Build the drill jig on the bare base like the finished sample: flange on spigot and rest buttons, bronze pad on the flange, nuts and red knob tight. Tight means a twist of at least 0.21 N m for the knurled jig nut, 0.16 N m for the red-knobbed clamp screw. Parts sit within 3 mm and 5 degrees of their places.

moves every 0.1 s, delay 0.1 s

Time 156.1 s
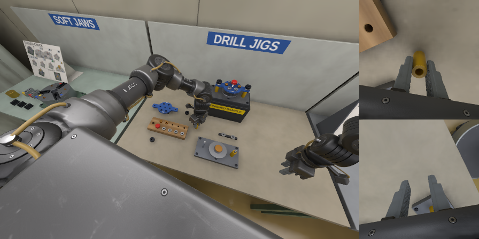C554 R614639282500600499438500422030e648542242 L529672359500600500580500559021e479567352 E527554

L503463480
L505458468
L507460457
L508463451e509476498
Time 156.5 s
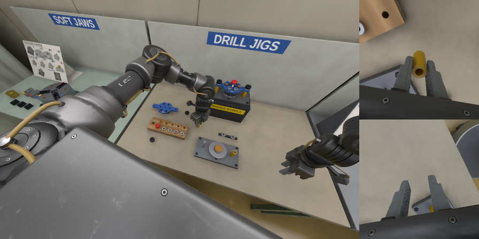C554 R614639282500600499438500422030e648542242 L530659353500600501580499560021e477559353 E527554

L509464449e514475496
L509464449
L509467451e521475490
L507484459e522482489
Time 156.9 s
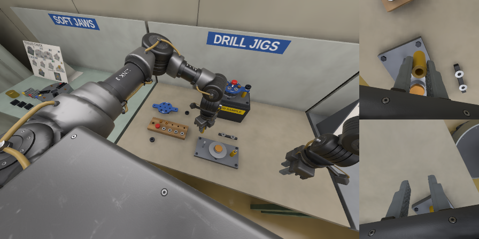C554 R614640282500600499438500422030e648542242 L533645335500600501580499559021e481550352 E527554

L505503470e519494491
L502516483
R500500501 L501517494
L500512499
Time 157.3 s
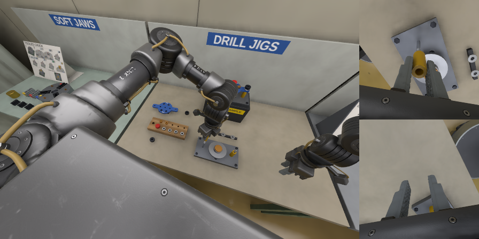C554 R613640282500600500438500422030e648542242 L536644323500600500580500559021e488547349 E527554

hold
hold
hold
hold
